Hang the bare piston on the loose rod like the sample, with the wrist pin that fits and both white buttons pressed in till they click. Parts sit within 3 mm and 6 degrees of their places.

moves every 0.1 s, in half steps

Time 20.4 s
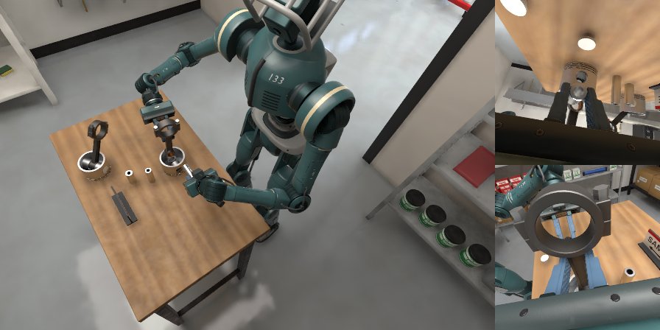C557 R445702410543539418415486449022e451698522 L465726387455567559420500440023e558719366

R535486530461480540500
R527494523471486528500
R517502514482490518500
R508502506
R503500503497498503500
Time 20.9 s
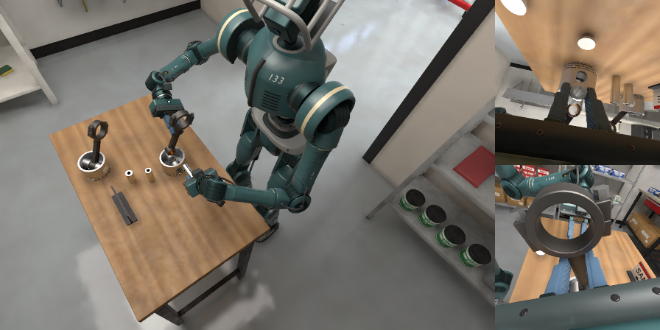C557 R451701416544530416429455446022e458701529 L464726387455567559421500439023e558719366

hold
hold
R501514498500500497500 L490502502
R501530498497500497500 L480502504
R502534501 L478502505
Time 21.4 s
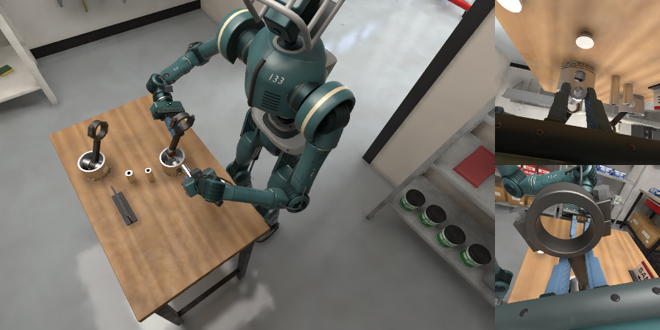C557 R451705416544530415429454447022e460702528 L462727387455567559421500439023e556718366

R502528501 L482502506
R502526501 L490502502
R500524500
R500522500 L500498500
R503520500
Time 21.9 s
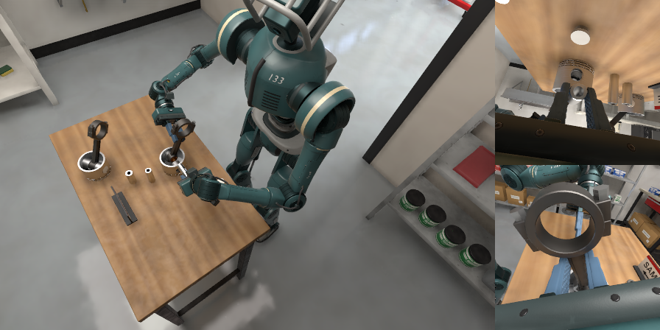C557 R451713416544529415429454447022e463704528 L460727388455567559421500439023e554718367

R503520500
R502520501
R500520500
R500518500
R502510501
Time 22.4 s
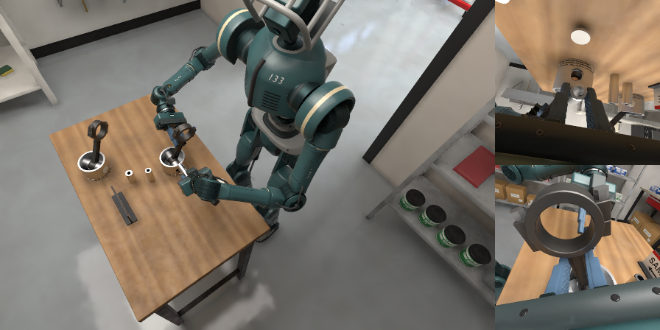C557 R451719415544530415429454447022e465706527 L460727388455567559421500439023e554718367

R502502501
hold
hold
R500498500 L500518500
L499536502
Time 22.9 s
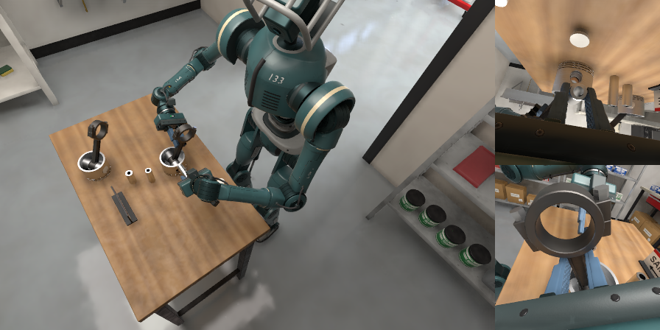C557 R451720416544530415429454447022e465706527 L459730388455567559421500439023e554718367

R500500500 L497544503
R500498500 L498542506
L498538506503502500500
L496530505
L495518506500500500500e497504513
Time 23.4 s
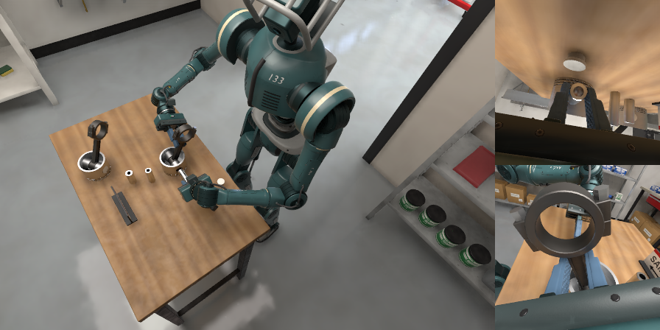C557 R451720415544530415429454447022e465706527 L458740390456567560420501440023e555720369

L494508510
L492502512
L491500511
L491498511
L492498512
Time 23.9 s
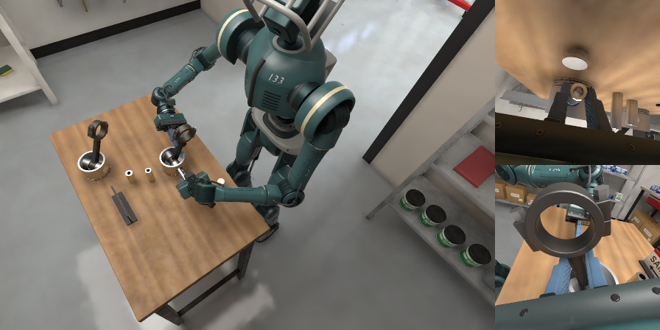C557 R451720415544530415429454447022e465706527 L456741393456567560420500440023e553720372

L492498512
L491498513
L490498515
L489500517
L489500517
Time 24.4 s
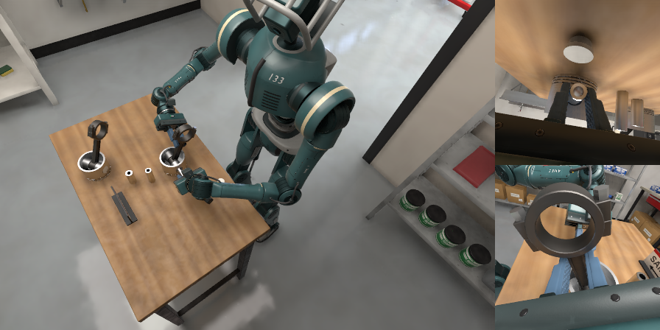C557 R451720416544530415429454447022e465706527 L453741397456567560420501440023e551720373

L487498515
L487498515
L490498515
R500498500498500499500 L494498510
hold
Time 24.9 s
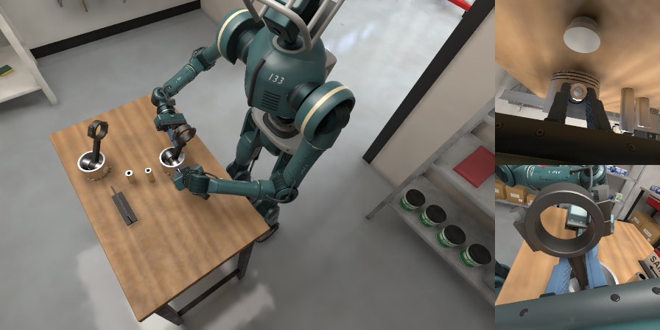C557 R451720415544529415429454447022e465706527 L450741400456567559420500440023e548720375

hold
hold
L500500500500500500510
L500500500500500500509
hold
hold
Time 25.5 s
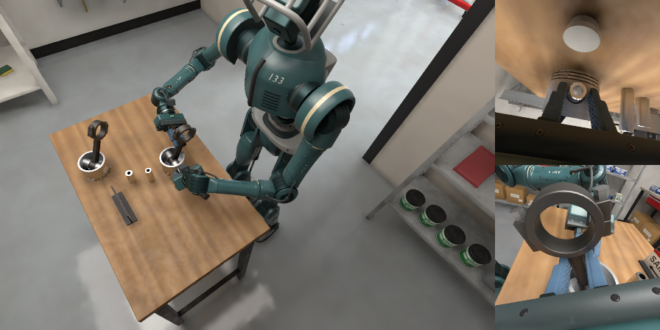C557 R451720415544529415429454447022e465707527 L450741400456567559420500440032e548720375

L507502495
L512504486
L514504480
L514506480
L512504486
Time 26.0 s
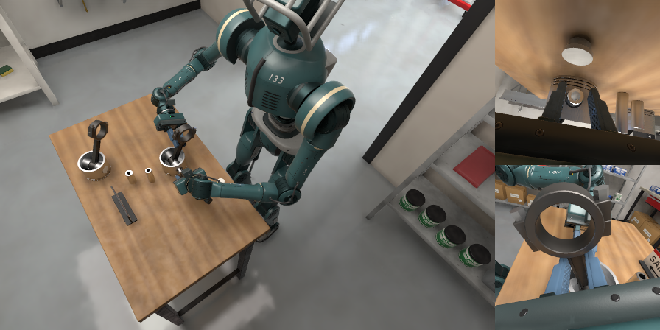C557 R451720415544529415429454447022e465707527 L453742396456567559420501440032e551720373

L505500494
L501500498500500500468
hold
hold
hold
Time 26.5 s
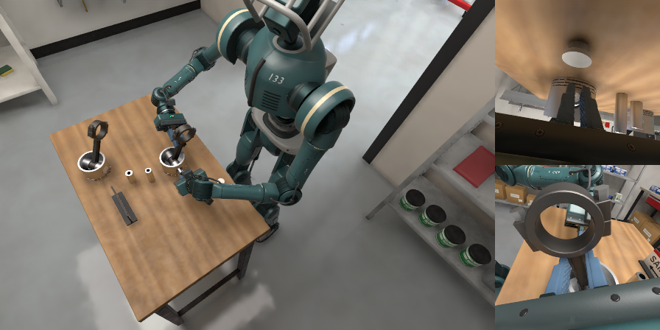C557 R451720415544529415429454447022e465707527 L454742396456567559420501440005e551720373

hold
hold
L497498503
L494498510
L490500515
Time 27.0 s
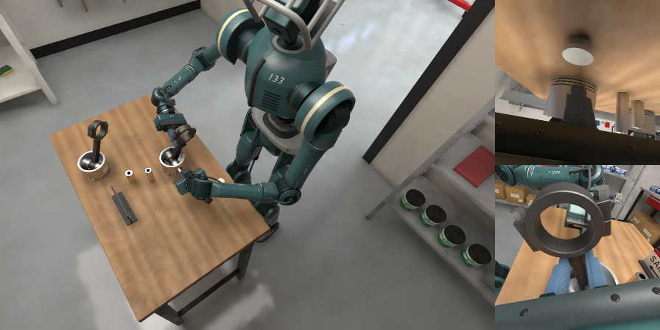C557 R451720415544529415429454447022e465707527 L453742397456567559420501440000e551720373

L487500518
L487500518
L489500517
L489500517
L489500517
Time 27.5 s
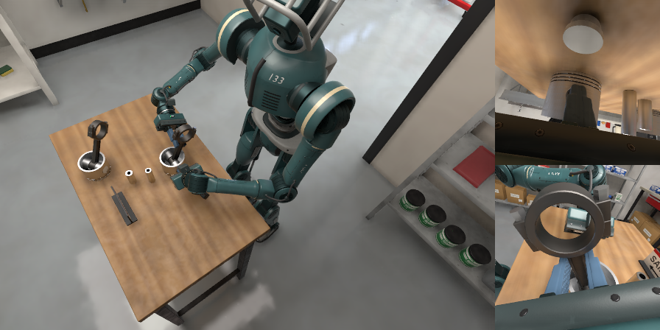C557 R451720415544529415429454447022e465707527 L449742402456567560420501440000e548720376

L490500512
hold
R506500502495500503500 L506498492
R512504508487500512500 L522496474
R515506510484500518500 L535494462494508508510
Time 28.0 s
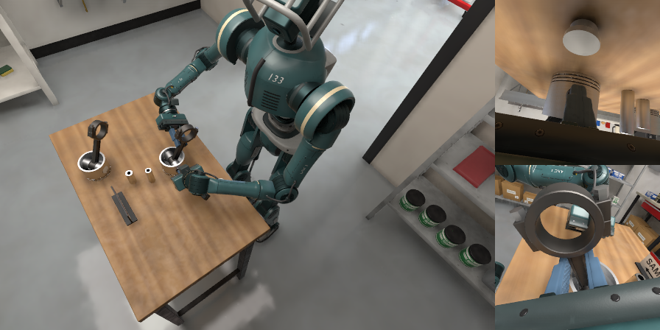C557 R452721417542528413432446450022e467707528 L451742399456567559420499440000e548720375

R513506509484500518500 L541490464484522518507
R510506506488500514520 L539488476475534529509e533498473
L535488490468544538500
L533488499463550540509
L533488499463552540500
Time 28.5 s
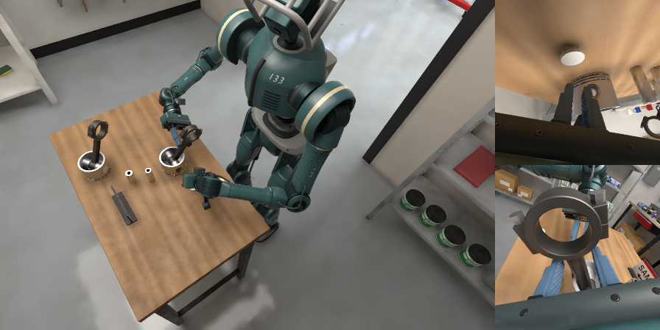C557 R454722418539525412437437454042e472708530 L462738395456570557410461480014e558719367

R491502511 L530486499463552540506
R478498529 L530488499463552540500
R469490542 L530488499463554540505
R465482547 L531490500463554540500
R469482521507496504500 L530492499465554538505
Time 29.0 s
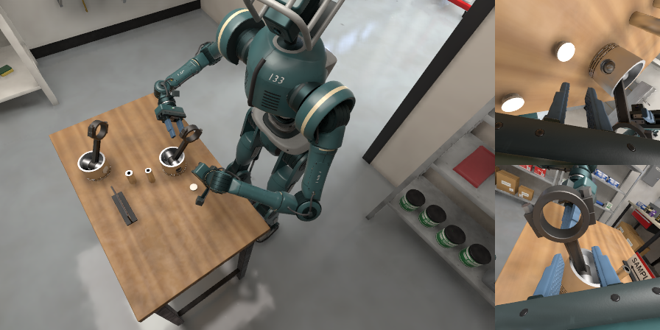C557 R447719426540526412437438453042e471705534 L470735395457573553437434540029e565715357

R477488478519488511500 L533494499466554537500
R480494446528482516503 L531496498466554537505
R479498438533480517500 L531496498466554537500
R481502442533480517503 L531496500463556537505
R486504443531478516500 L531498500465556535500
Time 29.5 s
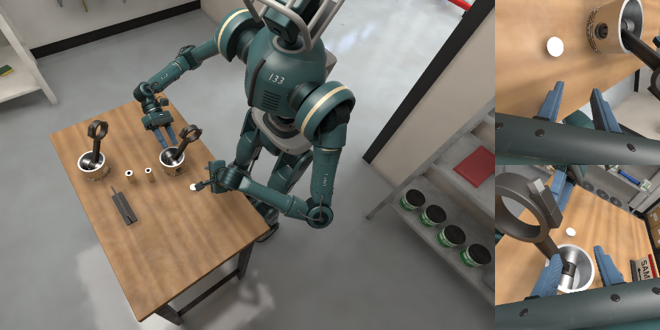C557 R442718412548554431456446428047e451701519 L479734394458576549493443582040e572710349

R491504445530476515500 L531500498465558535506
R500504448529476512500 L531502498465558535500
R510504451529476512503 L530504499466556534507
R519504456528474511500 L531504500466558534500
R529506459528472508500 L530506499467556532500
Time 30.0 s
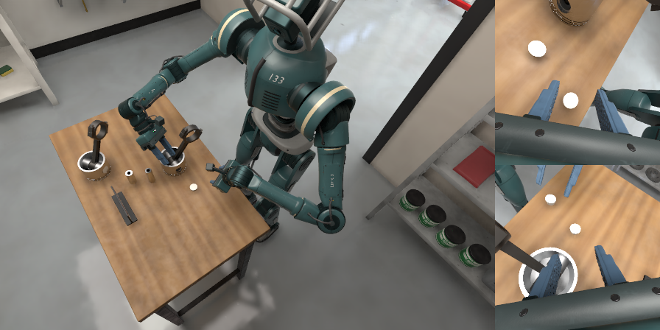C557 R444720399555574461481466408050e439696492 L487735394459579546553480582053e579703343

R538508462526472506500 L526510501471552528500
R545508465527472505503 L519516503477540520500
R551508468527470502500 L509524502487522512500
R556514469526470501500 L503524503493510505503
R558526468527470499500e516470411
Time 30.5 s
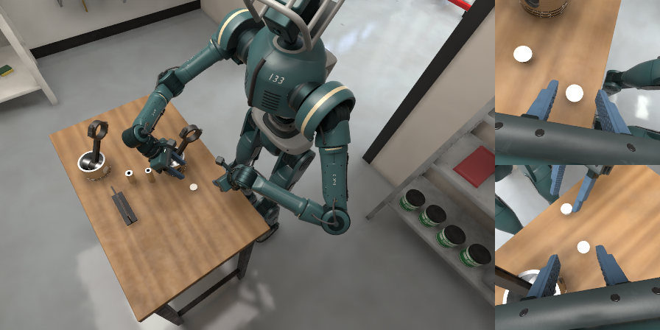C557 R458723389559581498509491401053e439690466 L490740394460580544574500567056e582701341

R549544476523476498500e514472428
R530564486513486498500e519492456
R515568495504494498503
R507556498
R503534500 L500502500
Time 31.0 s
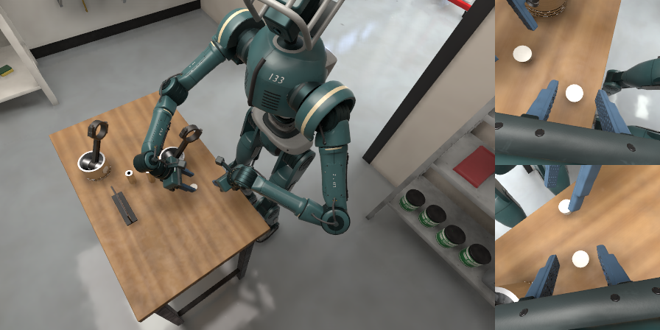C557 R464739386559580511519500402056e444689454 L490740394460580544574500567056e582701341

R500514500
hold
hold
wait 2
R506512500500500500497 L495510503502500501497
R510522501502500501490 L491522508502500501491
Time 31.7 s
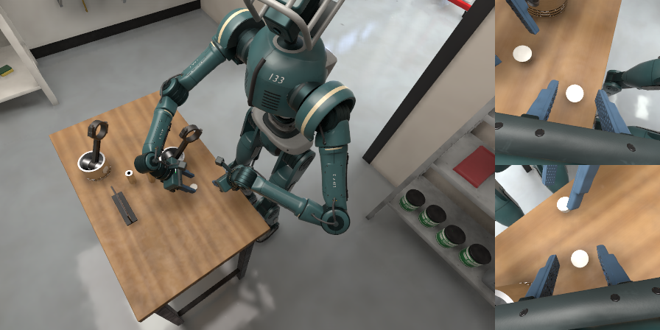C557 R465741386559580511518500402055e445690454 L490741395459580545574500567052e582701342

R509524502 L492524506
R506522502 L496520502
L499512502
hold
R498500499 L500500500
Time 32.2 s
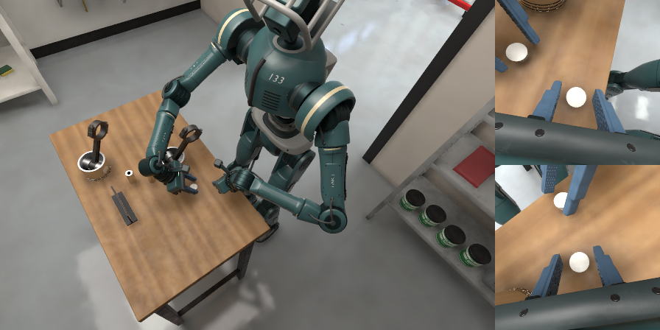C557 R466745387559580512519501402046e446691453 L489745396459580545574500567047e581703343

R498500499500500500460 L500500500500500500460
R500500500500500500460 L500500500500500500460
R500500500500500500460 L500500500500500500460
R500502500500500500466 L500500500500500500464
hold
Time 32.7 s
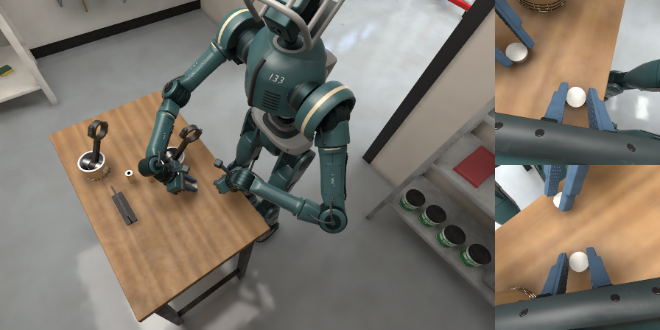C557 R466745387559580512519501402028e446691453 L489745396459580545574500567028e581703343

hold
hold
hold
R500476500500502500500 L498476499501496498500
R497454503502508501500 L496454499504492495500
R491446511510524503500 L490452499514476486500
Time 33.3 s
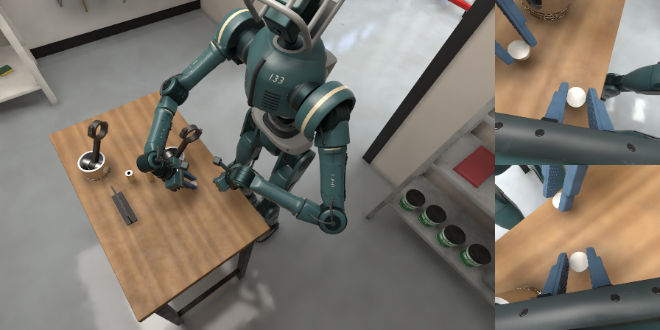C557 R465738387559580510514502401027e444690455 L488739395459580545570496571027e580702342

R484452518520540504500 L480464499527458478500
R480458520525552505500 L474472499532448472500
R479468522527558505500 L473480498534446469500
R479470524527562502500 L472484499536446467500
R479470524528562501500 L473486498536446467500
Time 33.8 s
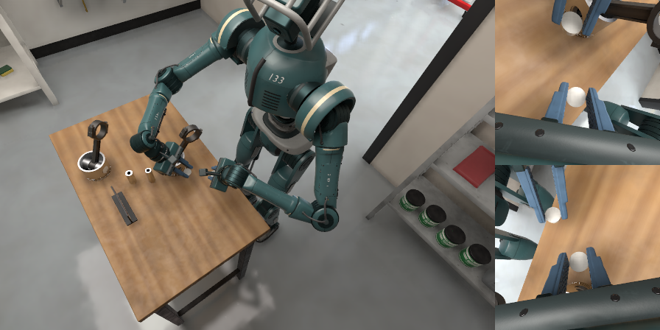C557 R460728393558581498462525411027e437688467 L481732395458576549523456587027e575706346

R478472523527560499500 L473488498536446467500e482524524
R478472523528560498500 L473490498537446466500
R479472524528560495500 L473490498537446466500
R479472524526560494500 L473488498535448465500
R479476524528562492500 L473490498537450463500
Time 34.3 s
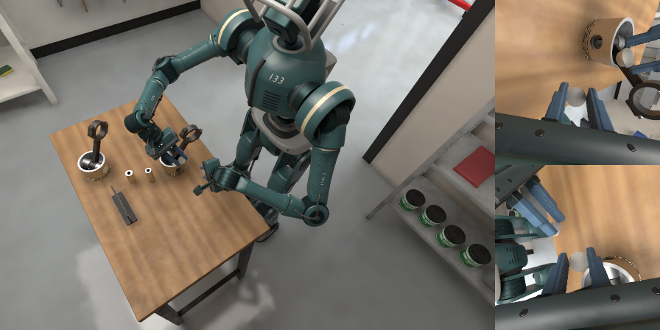C557 R454720400557581485423546455027e433687480 L474729394456572554463431562027e570711352

R478480523528560489500 L473492498538450464500
R478482523526560488500e498500543 L473494498537448463500
R479484524526560488500 L473494498537450463500
R479488524526558485500 L473496498538452462500
R478492523526558482500 L473498498539452460500
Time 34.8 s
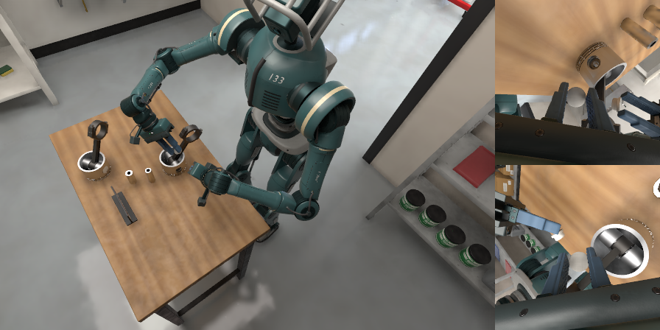C557 R448716406556579473422560514027e432686492 L466728394454567559421439508027e563715358

R478496523527558481500 L473498495538452462500
R479498524527558481500 L473498498537454460500e475512529
R479500524527558478500 L473500498538454459500
R479502524525556477500 L472500499538454459500
R478506526525556474500 L473502501535458462500
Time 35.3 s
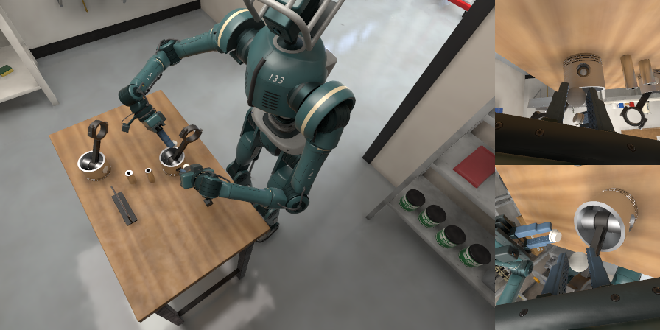C557 R442716413554575461458564565027e433684504 L459728393453563562413479455027e556718365

R479510524523556473500 L476504503531466466500
R478514523523556473500 L478508507522476477500
R478516523525554471500 L482510511513486488500
R479518524524554468500 L491508508
R479518524523552467500 L497504503
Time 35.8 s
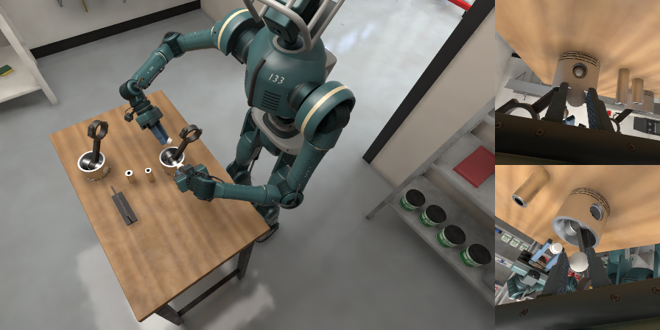C557 R436720420551570450516550585027e436683516 L454730395452560564420500440027e552719369

R479518524523550464500 L500500500500500500500
R479520524523550464500
R479522524522550461500
R481520523522548461500
R482520518520544464500
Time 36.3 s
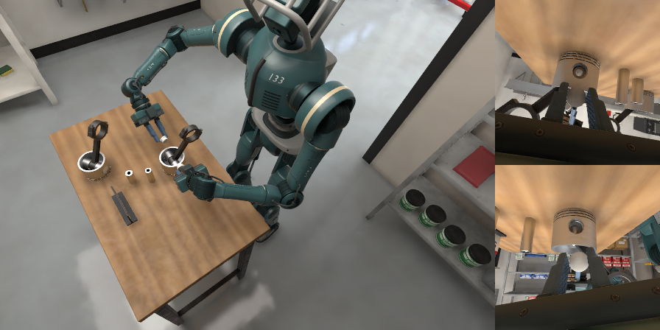C557 R430725426549563440567517572027e439681524 L454730395452560564420500440027e552719369

R487520515517538467500
R495520506512526476500
R504520495506514487500
hold
hold
